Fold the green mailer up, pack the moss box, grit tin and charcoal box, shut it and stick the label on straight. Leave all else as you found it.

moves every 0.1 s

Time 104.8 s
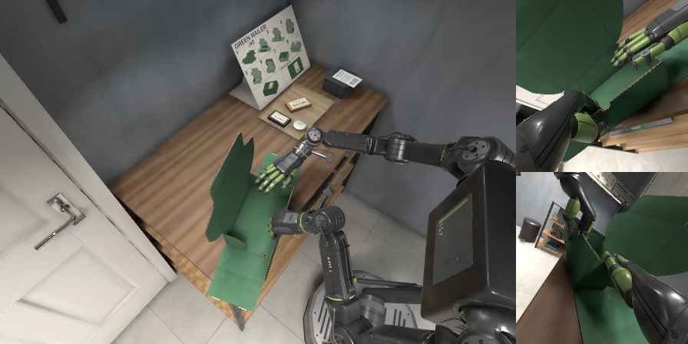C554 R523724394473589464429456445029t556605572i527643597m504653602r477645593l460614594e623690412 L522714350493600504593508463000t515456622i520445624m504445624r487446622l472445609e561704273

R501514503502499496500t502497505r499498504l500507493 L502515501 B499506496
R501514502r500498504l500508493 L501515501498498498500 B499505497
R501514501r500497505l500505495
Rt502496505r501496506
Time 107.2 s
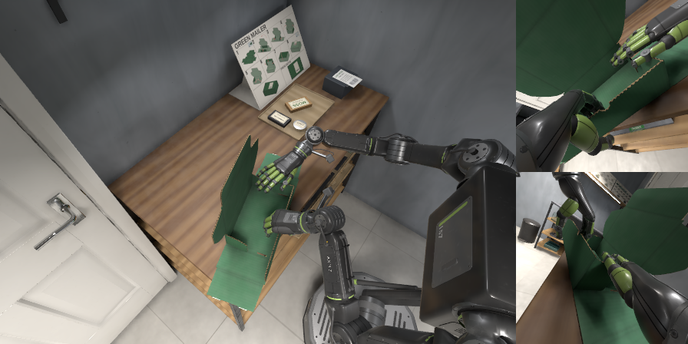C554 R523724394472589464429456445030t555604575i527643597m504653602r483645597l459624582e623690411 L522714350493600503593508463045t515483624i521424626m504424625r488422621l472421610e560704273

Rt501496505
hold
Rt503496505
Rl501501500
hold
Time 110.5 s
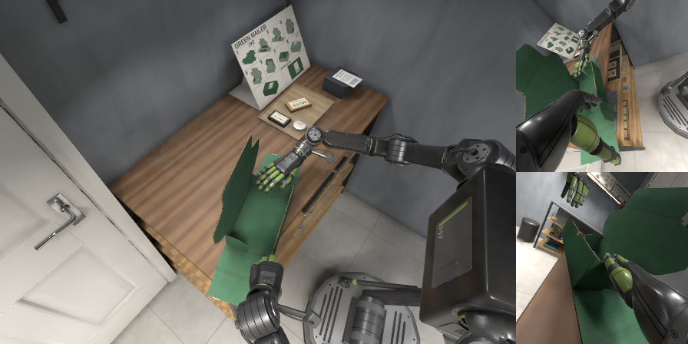C554 R523724394471589465429455445029t551604574i527643597m504653602r482644599l460624583e623690411 L512693299502600499479499402096t515512623i521394624m504393625r487393622l473399604e538683225

Rt501498503
L500500502499500500500
Rt499498504l502490510
Rr499499502
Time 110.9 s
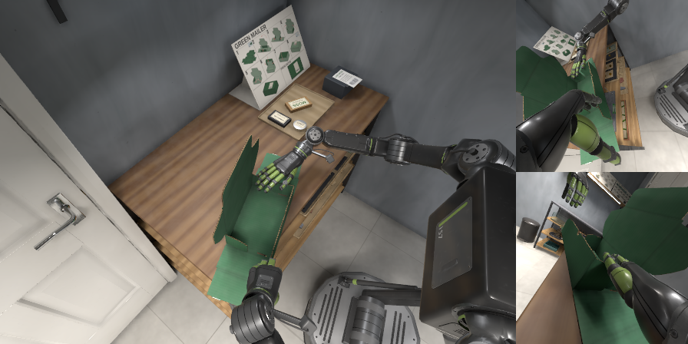C554 R523724394471589465429455445029t552605574i527643597m504653602r482644598l460625583e623690411 L511693298502600499477499403096t515512623i521394624m504393625r487393622l473399604e538682224

hold
Rr499499502
Rt498499503r499499501l501490511 L499500502
Rr499498502l501489511 L498501503
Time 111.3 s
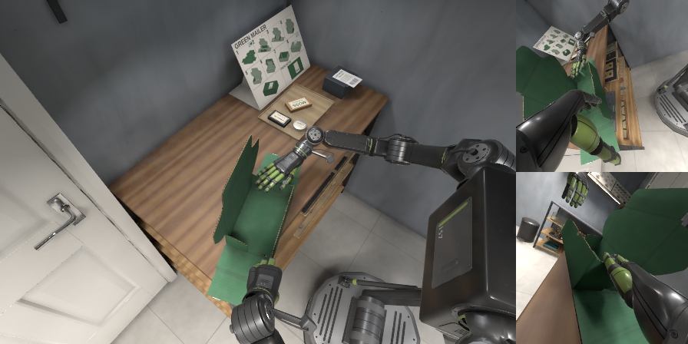C554 R522724394471589465429455445029t552605575i527643597m504653602r482647596l460624584e623690411 L511693298502600499477499403096t515512623i521394624m504393625r487393622l473399604e538682225

Rr499497503
Rr499496504l502491509
Rr499496504l502490509
Rr499497502
Rr499496504l502490510 Lm500501500
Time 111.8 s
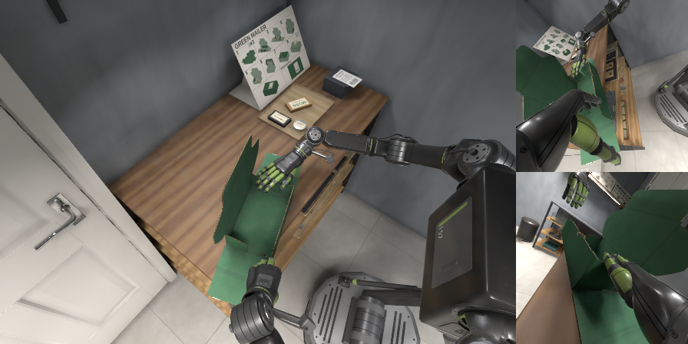C554 R522724394470589465430455445029t552604575i527643597m504653602r482646597l460623585e623690410 L511693298502600499477499403096t515512623i521394624m504393625r487393622l473399604e538682225

Rt498499502r499497502 Li499500500m500513501r500507501l499498499
Rr499496503 Li496500500m500543488r500533498l500515505
Rr499497502 Li495500500m502557464r502561474l504547498
Rt499499502r499496502l503490510 Li496500500m502542455r502553453l507560472
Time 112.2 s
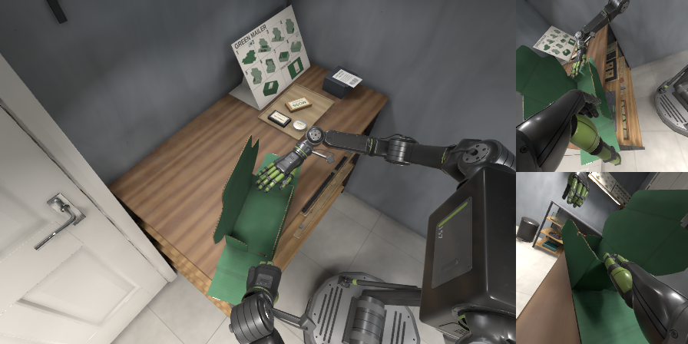C554 R522724394470589465430455445029t551604575i527643597m504653602r483646597l460623585e623690410 L511693298502600499477499403080t515512623i517394624m504439611r486432617l474421611e538682225

Rt500499502r498498500 Lm502518467r504528453l505540452
Rr498499498 Lr502506474l503512463
Rr499498499l502489510 Lm500502493r500501492l500499482
R503517498r501499502 Lm500500496r500500498
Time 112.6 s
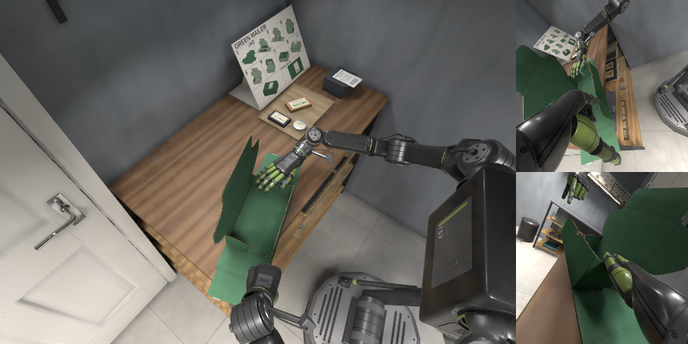C554 R523724394472589464429456445028t552606573i527643597m504653602r481643596l462619589e623690410 L511693298502600499477499403071t515512623i516394624m506457577r490460570l479461563e538682225

Rt498498504r501501501l500498502 Lr500500496l500500496
Rt498498505r501501501l498507493 Lr500500498
Rt498498506l498508492 Lr500500498
R502516499t498497506r500499502l499506493 Lr500500499
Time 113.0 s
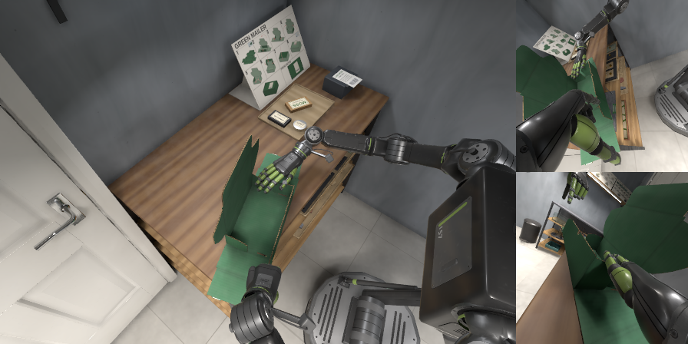C554 R523725394474589464428457445028t553606572i527643597m504653602r483647594l460619588e622690411 L511693298502600499477499403071t515512623i516394624m506456574r490460567l479461559e538682225

Rl500505495
Rt496497506
R502516499t495498507r499496505
Rt496497508r499496506
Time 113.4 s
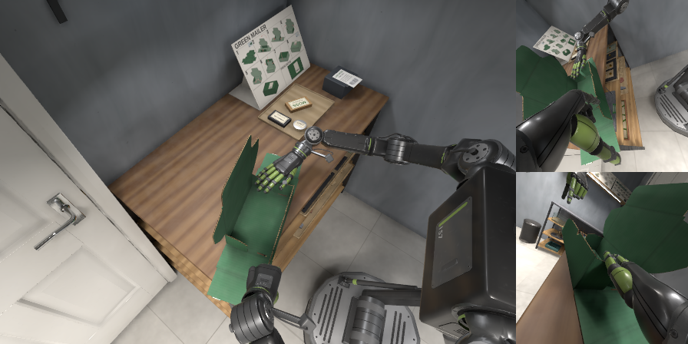C554 R523725394474589463428457446028t553606572i527643597m504653602r483649592l460623585e622690411 L511693298502600499477499403071t515512623i516394624m506456574r490460567l479461559e538682225

Rt494497508r499495507
Rt496496508r499493508
Rr499491511 L499501501
L499513501
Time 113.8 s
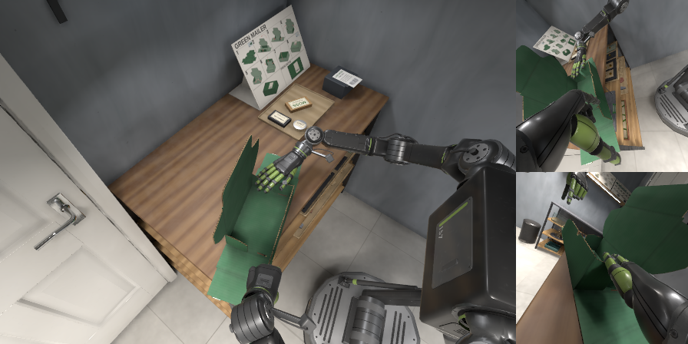C554 R523724394473589463428456446029t553605574i527643597m504653602r483648594l460622586e622690411 L511694298502600499477499403071t515512623i516394624m506456574r490460567l479461559e538682225

L499528501500501501500
Rr498493508 L499536501
Rl501502497 L498537501501501501500
Rt497498505 L492528503
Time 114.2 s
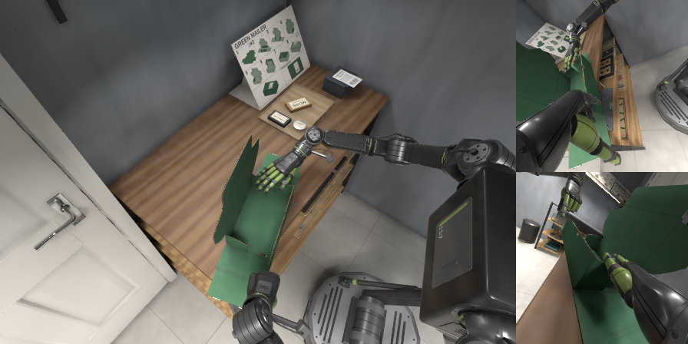C554 R523724394473589464428456446029t553604575i527643597m504653602r483647595l459622585e622690411 L510709299501600500475500403071t515512623i516394624m506456574r490460567l479461559e543687223

Rr498492508l502503497 L482517506500500501500
Rr499492509 L476508511
Rt496498505r499491509l502502498 L476504514
Rt496498505r499491509l502503497 L478501516
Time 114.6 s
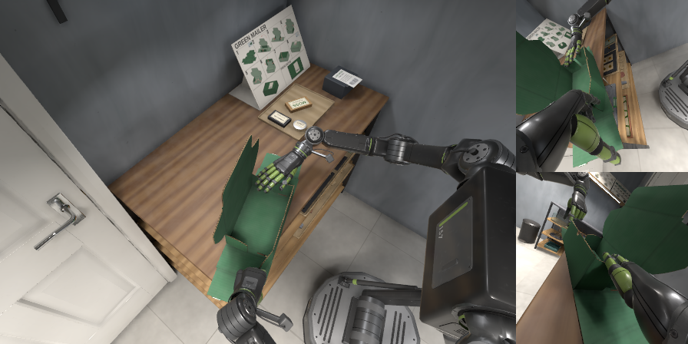C554 R523724394473589464428456446029t553605575i527643597m504653602r483645597l459623586e622690411 L501712303500600500475500403071t515512623i516395624m506456574r490460567l479461559e540687229

L480500519i499500500
Rr498491509 L484500523
Rt496498504r498491509l503501498 L488500525
Rr498492509l503501499 L494500527i498499499
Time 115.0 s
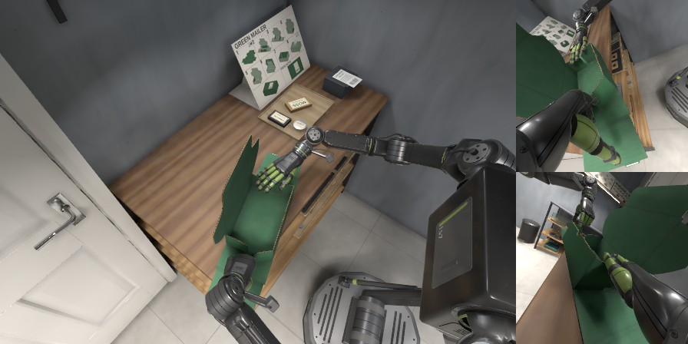C554 R523724394473589464428456446029t552605574i527643597m504653602r483644597l460622586e623690411 L495712313501600500475500403071t515512623i516396624m506456574r490460567l479461559e535685239

Rt497498504l503502497 L498500528
Rt499498504l503503496 L504500527i499497499
L508500526
Rl503503497 L514501524i499491497
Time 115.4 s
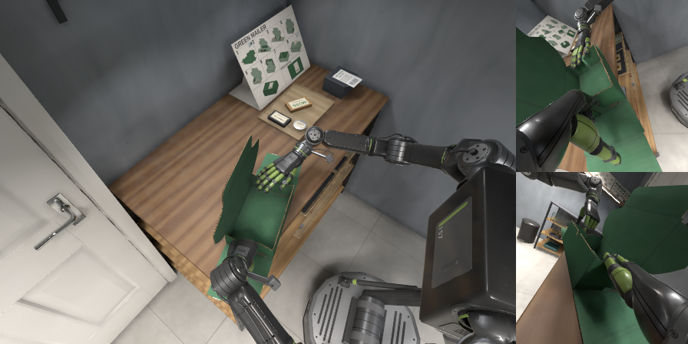C554 R523724394472589464428456446029t553605574i527643597m504653602r483646596l460623585e623690411 L497712325500600500475500403070t515512623i515397625m506456574r490460567l479461559e533685247

Rr498490510l503503496 L519500521i500491497
Rl502503497 L521500515i500494498
Rr497490510 L521500510
Rr497490510l502503497 L521501507i501498499
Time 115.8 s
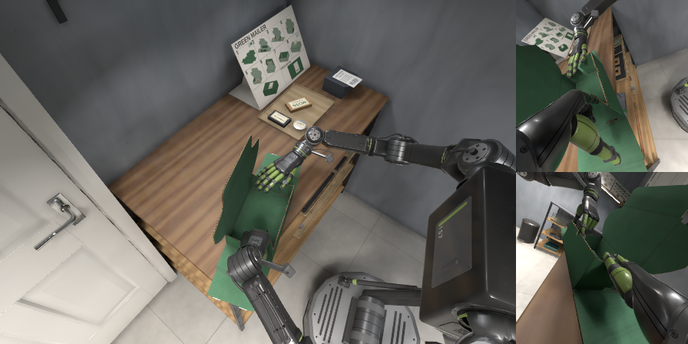C554 R523724394472589464428456446029t553605574i527643597m504653602r483645597l460623585e623690411 L506712330500600500476500403073t515512623i514391622m506456574r490460567l479461559e536688250

Rl502503497 L520501505i501499500
L513500503i501500500
Rr496490510 Li501501501
L491500498i501502501
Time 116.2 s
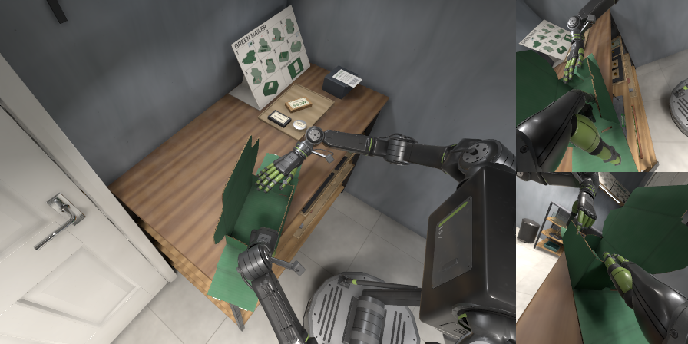C554 R523724394472589464428456446029t553605574i527643597m504653602r483645597l460623585e623690411 L511712331500600500476500403073t515512623i515391622m506456574r490460567l479461559e537690249

Rl502503496 L478500495i501502501
L473500492
L474499489i501502501
L479499487i500501501
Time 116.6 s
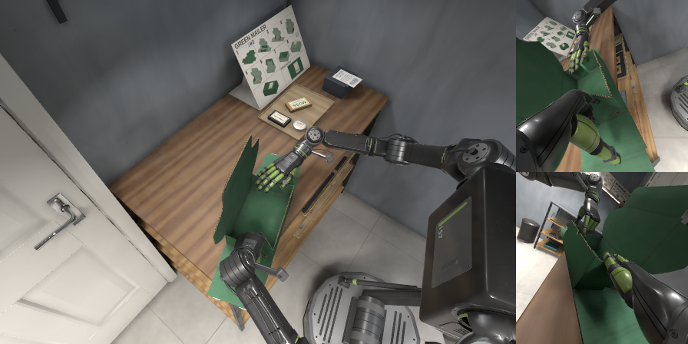C554 R523724394472589464429456446029t553605574i527643597m504653602r483645597l460623585e623690411 L500712327500600500475500403072t515512623i516394624m506456574r490460567l479461559e534687249

L484499486
L489500487
L491500487
Rl503503497 L493500487
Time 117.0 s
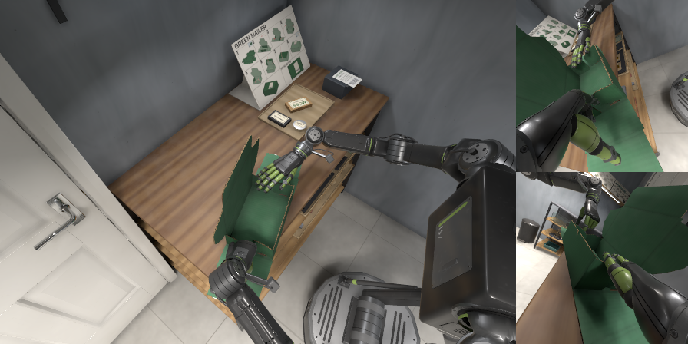C554 R523724394472589464428456446029t553605574i527643597m504653602r483645597l460623585e623690411 L495712321500600500475500403071t515512623i516396624m506456574r490460567l479461559e533685246

Rr496490510 L495500486
L494498477
Rl503503496 L491495466
L490493459501499500500
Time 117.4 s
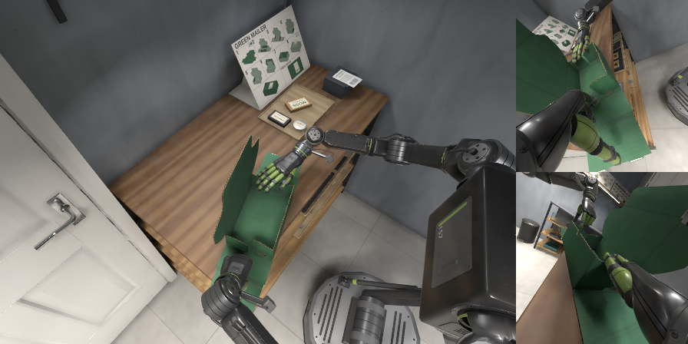C554 R523724394472589464428456446029t553605574i527643597m504653602r483645597l460623585e623690411 L493711309500600500476500403071t515512623i516396624m506456574r490460567l479461559e534684239

L490494458503499499500
L492498465508498498500
L494502474514497498500
L496505479516496497500
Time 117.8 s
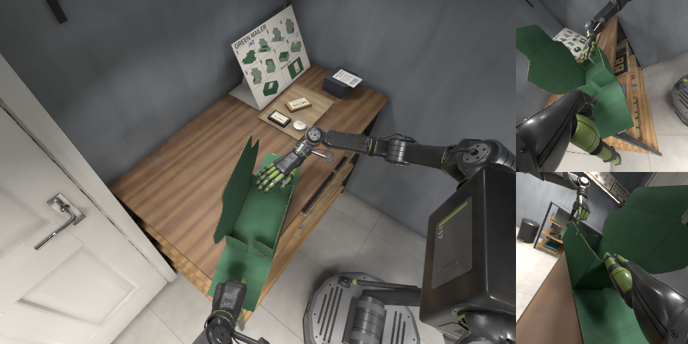C554 R523724394472589464428456446029t553605574i527643597m504653602r483645597l460623585e623690411 L490710295502599516479516403071t515512623i516396624m506456574r490460567l479461559e539685227

Rl503503497 L497506480517496497500
L497505480517496497500
L496506480517496497500
L496506480517496497500
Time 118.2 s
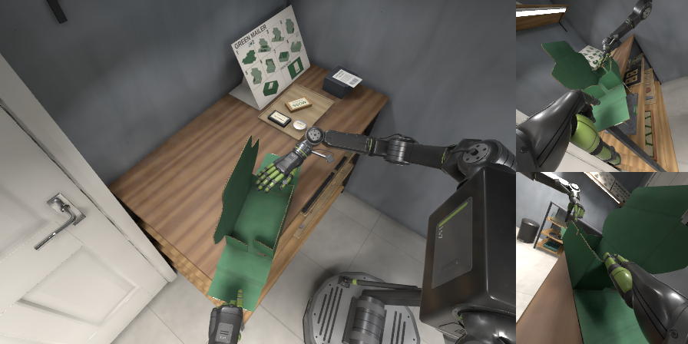C554 R523724394472589464428456446029t553605574i527643597m504653602r482645597l460623585e623690410 L489713287504591541486542410071t515512623i516396624m506456574r490460567l479461559e546689221

L497506480517495497500
Rr496490511 L497506480517495497500
L497506481517496497500
L498504488511498498500
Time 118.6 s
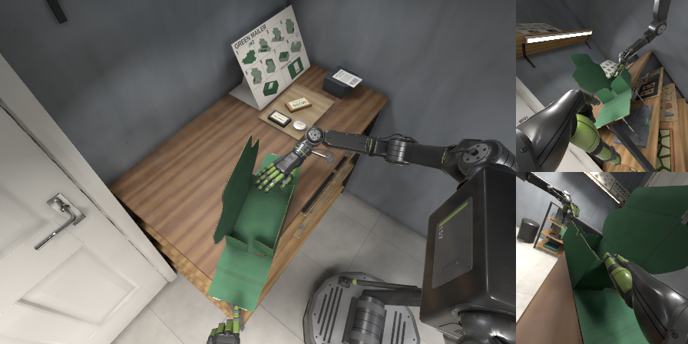C554 R523724394472589464429456446029t552605574i527643597m504653602r482647595l460623585e623690411 L488715278505577563494563423071t515512623i516396624m506456574r490460567l479461559e552693220

Rr496490511
Rr496489512 L499500501500500500500
Rt498499504
hold
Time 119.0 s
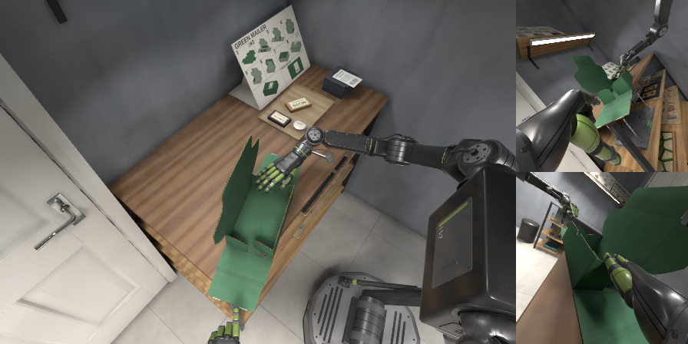C554 R523724394472589464429455446029t554605574i527643597m504653602r482647595l460623585e623690410 L488715278504576564494564424071t515512623i516396624m506456574r490460567l479461559e552693220

Rt497498504r496488513
Rt496498504
Rt497498504r497487513
Rt497499504
Rt496499504l503503496
Rr497488511
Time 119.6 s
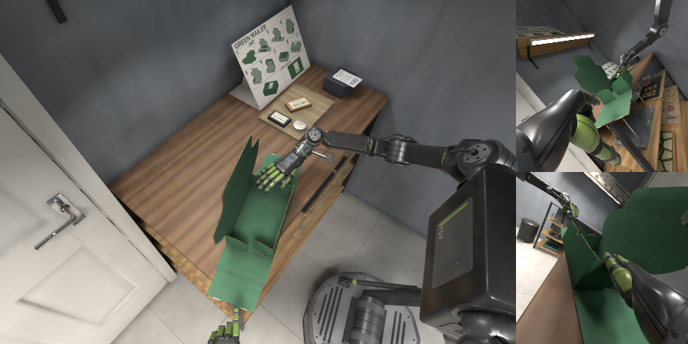C554 R523724394472589464429455446028t552605574i527643597m504653602r482645597l460623584e623690410 L488715278505577564494564424071t515512623i516396624m506456574r490460567l479461559e552693220

Rt498498504r497487511l503502497
Rt498498504
Rt499498504r498488511
Rr498488511l503503497
hold
Rt497499504
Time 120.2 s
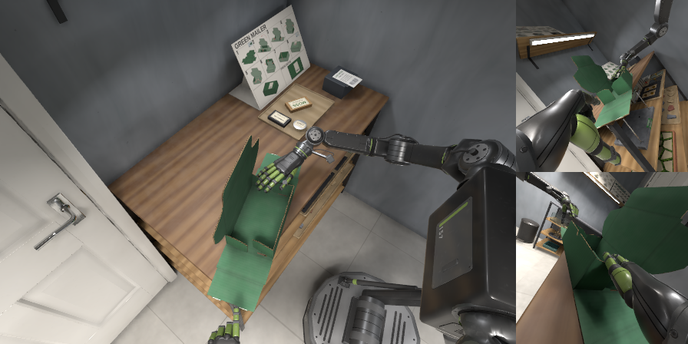C554 R523724394472589464429455446029t553605574i527643597m504653602r482643599l460623584e623690410 L488715278504577564494564424071t515512623i516396624m506456574r490460567l479461559e552693220

Rr498489511l503502498
Rt497498504
Rl504502499
Rt497498504r498490510
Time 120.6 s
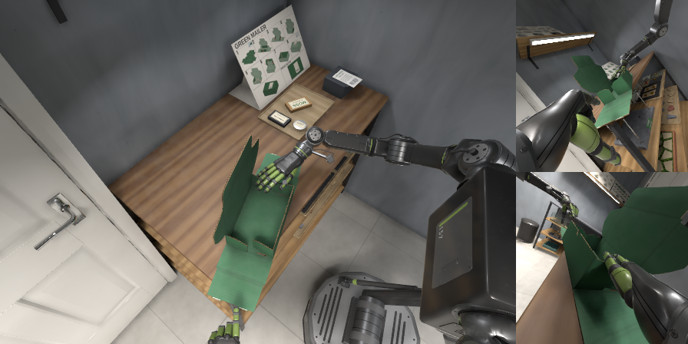C554 R523724394471589464429455446028t552605574i527643597m504653602r482644598l460623585e623690410 L488715278504577564494564424071t515512623i516396624m506456574r490460567l479461559e552693220

Rt497498505
Rr497490510l503501499
Rt496499505r497490510l503500499
Rt497498505
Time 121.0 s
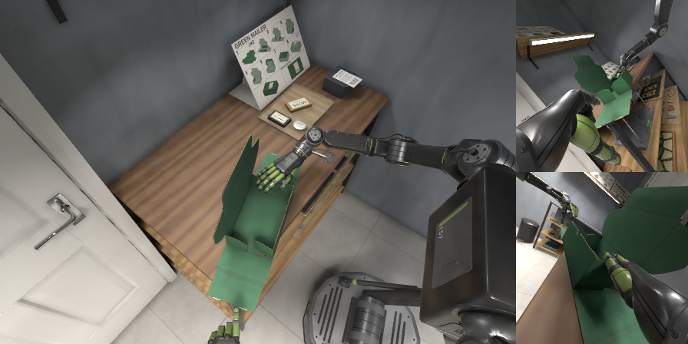C554 R523724394472589464429455446029t553605574i527643597m504653602r482644598l460623585e623690410 L488715278504577564494564424071t515512623i516396624m506456574r490460567l479461559e552693220

Rt498498504l503501498
Rt497498504l503501499
Rt499497504r498491510
Rt499497505
Rt498498505r498490510
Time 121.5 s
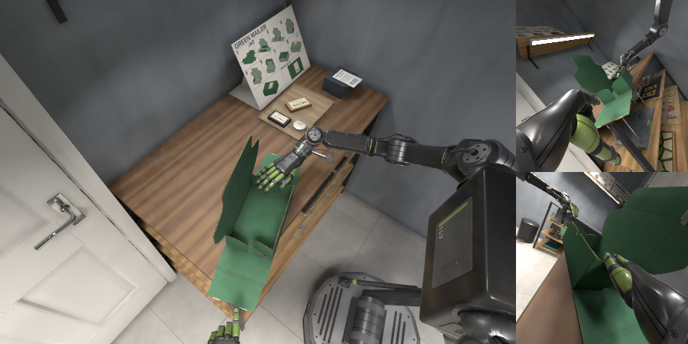C554 R522724394471589464429455446029t551605575i527643597m504653602r482647596l460623584e623690410 L488715278505577564494564424071t515512623i516396624m506456574r490460567l479461559e552693220

Rt497499504r498490511l503501500
Rr497490510
Rt499498504r497491509
Rt499497504r497490511l503501499
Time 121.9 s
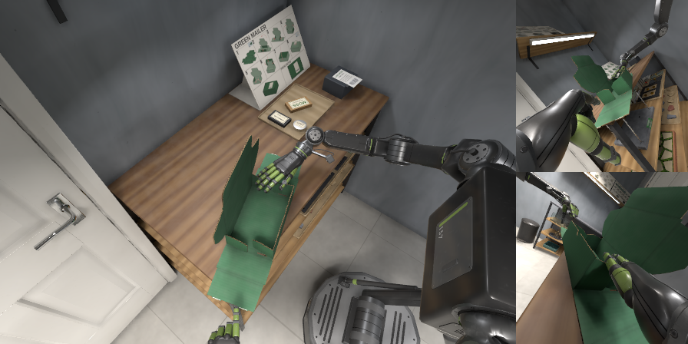C554 R523724394472589464429455446029t552605574i527643597m504653602r482645597l460623585e623690410 L488715278505577564494564424071t515512623i516396624m506456574r490460567l479461559e552693220

Rt499497504r498490510
Rt499497504r498489511
Rt498499504r498488512l502501499
Rr497490510
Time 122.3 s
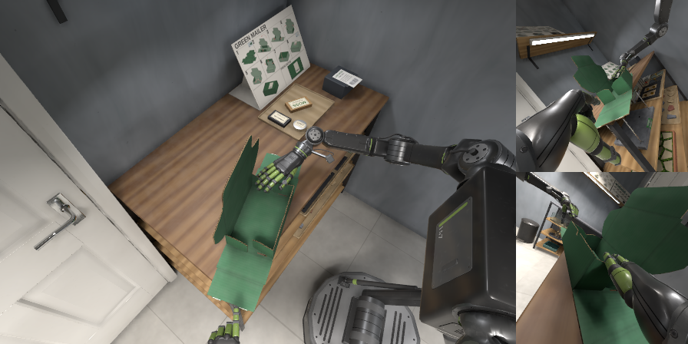C554 R523724394472589464429455446029t552605574i527643597m504653602r483645598l460623585e623690410 L488715278505577564494564424071t515512623i516396624m506456574r490460567l479461559e552693220

Rt496499504r497490510
Rt497498504
Rt497498504
Rt500497504
Rt499498504
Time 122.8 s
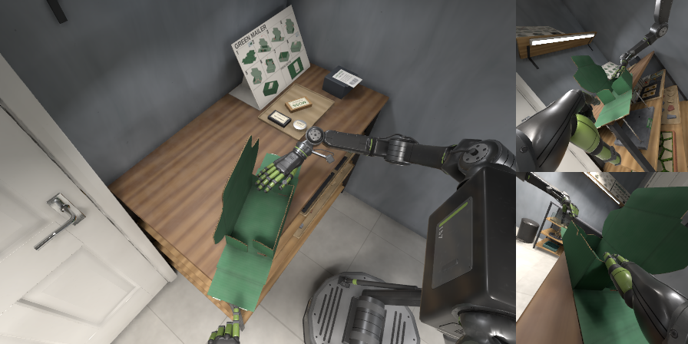C554 R523724394471589464429455446028t550606574i527643597m504653602r482644598l460623585e623690410 L488715278505577564494564424071t515512623i516396624m506456574r490460567l479461559e552693220

Rt498498504
hold
hold
Rr497490509
Rt498498504l502500500
hold
Rt497498504r498490509
Rr498489510
hold
hold
Rr498491509
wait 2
Rl502500501
Rr497491509
hold
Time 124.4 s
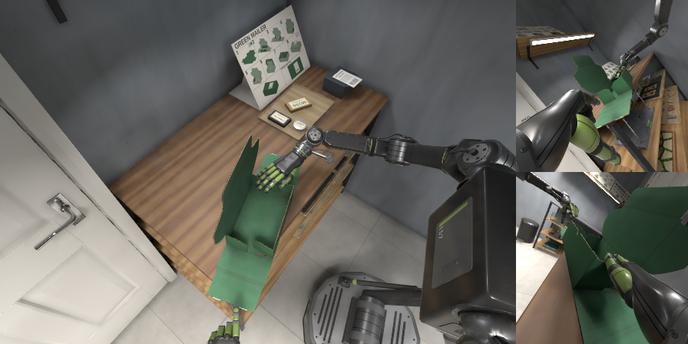C554 R523724394471589464429455446028t549606574i527643597m504653602r482644598l460623585e623690410 L488715278505577564494564424071t515512623i516396624m506456574r490460567l479461559e552693220

Rr497492509l502500499
Rl502500500
Rr498492509
Rr498492508 L499501502t500494501i500503501
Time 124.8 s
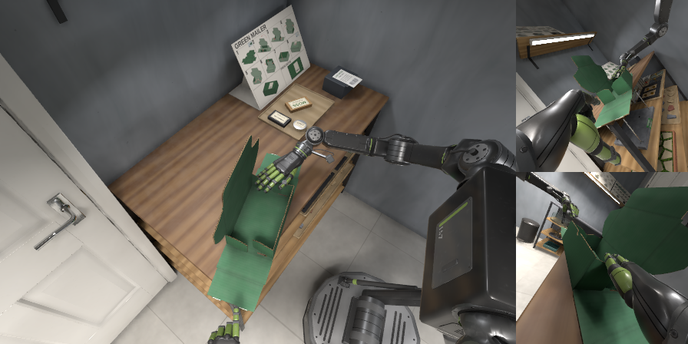C554 R522724394471589464429455446028t549605574i527643597m504653602r482646597l460622586e623690410 L488715278504577564494564424070t515512623i516396624m506456574r490460567l479461559e552693220

Rr498493508l502501499 L500512502503500499500t500484501i500512501
Rt499499504l502501498 L501526503506500499500t500485501
Rr498491509l502501498 L501533503508500499500t500488500i500511500
Rr498488512l502501498 L501534503508500500500t500488500i500510500
